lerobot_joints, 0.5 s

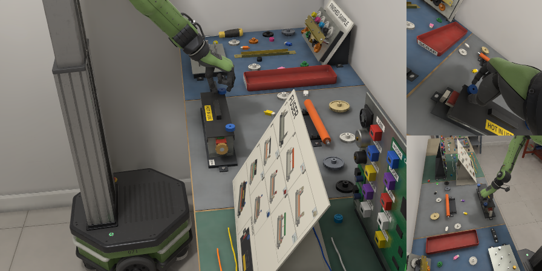R joints -54 96 119 -30 99, 366 -386 100, -1 2 -100, 100 -6 -1, 14, tips 13 29 124, 18 71 125, 7 44 70, -10 41 62. Torso joints 826. Base. Camera 158 -1817 843, 8 84 -53, 99 -14 -6
{"j1.pos": -53.8, "j2.pos": 96.2, "j3.pos": 118.6, "j4.pos": -29.9, "j5.pos": 99.4, "grip.pos": 15, "thumb_x.pos": 12.6, "thumb_y.pos": 28.7, "thumb_z.pos": 124.4, "index_x.pos": 18.2, "index_y.pos": 71.1, "index_z.pos": 125.3, "middle_x.pos": 6.5, "middle_y.pos": 44.4, "middle_z.pos": 70.1, "ring_x.pos": -10.2, "ring_y.pos": 41.4, "ring_z.pos": 61.8, "t1.pos": 826.0, "forward.pos": 0.0, "left.pos": 0.0, "turn_left.pos": 0.0}

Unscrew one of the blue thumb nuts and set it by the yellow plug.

{"j1.pos": -53.8, "j2.pos": 96.1, "j3.pos": 118.7, "j4.pos": -29.9, "j5.pos": 99.3, "grip.pos": 0, "thumb_x.pos": 13.7, "thumb_y.pos": 48.1, "thumb_z.pos": 119.5, "index_x.pos": 17.8, "index_y.pos": 51.4, "index_z.pos": 120.2, "middle_x.pos": 6.5, "middle_y.pos": 44.4, "middle_z.pos": 70.2, "ring_x.pos": -10.2, "ring_y.pos": 41.4, "ring_z.pos": 61.9, "t1.pos": 826.0, "forward.pos": 0.0, "left.pos": 0.0, "turn_left.pos": 0.0}
